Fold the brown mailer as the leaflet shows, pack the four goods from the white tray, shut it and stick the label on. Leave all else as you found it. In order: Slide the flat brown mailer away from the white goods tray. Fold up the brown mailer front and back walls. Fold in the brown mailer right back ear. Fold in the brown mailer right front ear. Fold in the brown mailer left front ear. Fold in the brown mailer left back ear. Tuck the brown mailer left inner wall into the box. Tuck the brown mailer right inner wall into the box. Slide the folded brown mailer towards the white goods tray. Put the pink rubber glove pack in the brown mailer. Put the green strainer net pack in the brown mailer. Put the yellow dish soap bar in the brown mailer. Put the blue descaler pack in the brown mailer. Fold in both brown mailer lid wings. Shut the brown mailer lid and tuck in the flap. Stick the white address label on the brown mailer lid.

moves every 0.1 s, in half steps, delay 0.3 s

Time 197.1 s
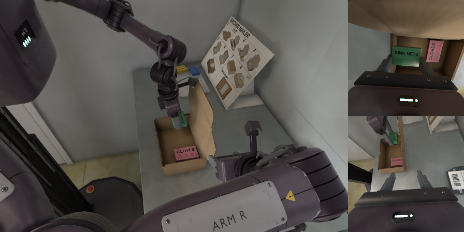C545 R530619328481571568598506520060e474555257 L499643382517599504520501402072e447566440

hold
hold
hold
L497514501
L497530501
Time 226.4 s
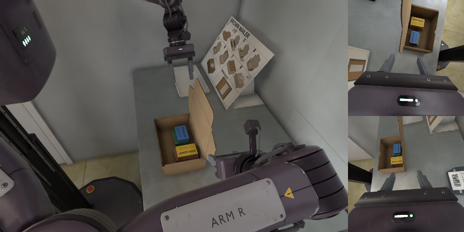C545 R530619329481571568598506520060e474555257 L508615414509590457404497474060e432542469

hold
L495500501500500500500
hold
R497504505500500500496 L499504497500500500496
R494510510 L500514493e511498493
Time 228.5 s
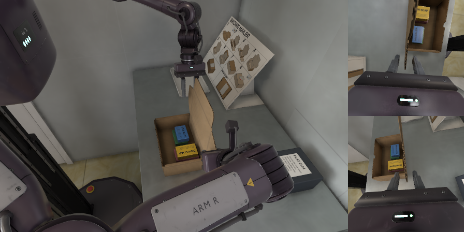C545 R525631340485571569599505516023e472560258 L512630407502594466402495480030e445544459

hold
hold
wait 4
R496498500 L497496498
hold
hold
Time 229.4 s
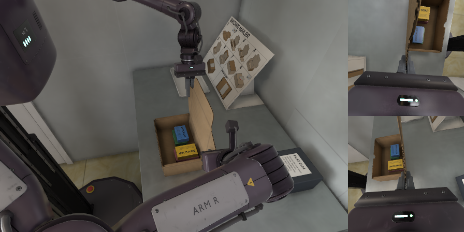C545 R525631340485570569599505516002e472560258 L512630407502594466402495480002e445544459

hold
R495498501498510499500 L495498497500488500500
R490498501498522499500 L491498495500476500500
R485498502498534499500 L486496492500462500500
R482498503498544499500 L483496490502452501500
R483498506498548499500 L484496488502448501500
R484498507496548500500 L486498489502446501500
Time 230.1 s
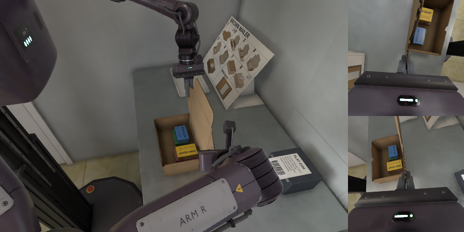C545 R523631340499571570600505496002e465562252 L510630406509594468409495459002e441545462

R485498510496550500500 L488498488502446501500
R485500510497552501500 L491498488503446499500
R484500511498552499500 L492498486503446499500
R484498511498552499500 L491496483503446499500e507508492
R486498512498552499500 L491496483503448499500
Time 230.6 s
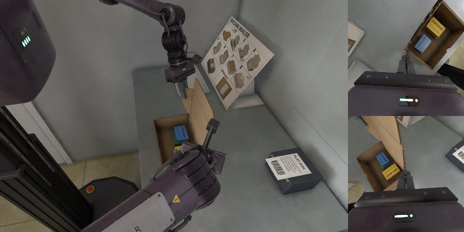C545 R520630341532573561587504450002e451565243 L507629404523595479440496420002e435549465

R487500513498552499500 L493498484503448499500
R487500513498552499500e485536528 L493500484501448498500
R489500514499552497500e493536535 L494500483501448498500
R489500514499550497500e504536544 L496500484502448497500
R489500514499548497500 L495500485502450497500
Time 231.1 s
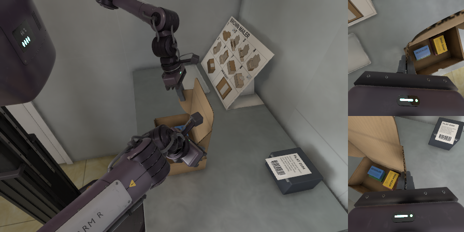C545 R517630344558573536551501414002e443572245 L505629399530595495486499401002e437552462

R490500513499540497500 L496500488501458498500
R490500508501530498500 L496500491501470498500
R492500505501516498500 L499498495501482498500
R496498502500506500500 L497498498
hold
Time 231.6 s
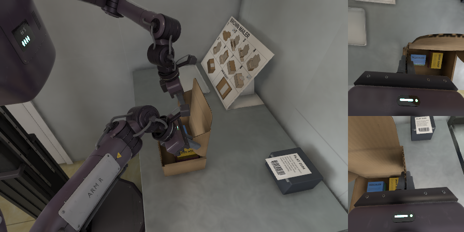C545 R515631347569572512518500402002e450578257 L505629396531595507523500403002e443557454

R496498500
hold
Re480518509
Re458532519
R497498501e447538527
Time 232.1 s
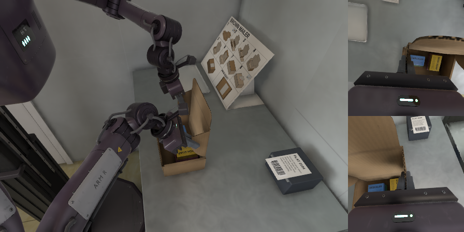C545 R515630347569572511515500401002e451578258 L504629396531595508525500403002e443557453

Re442540531
Re440538534
Re437536539
Re434532544
Re453522535
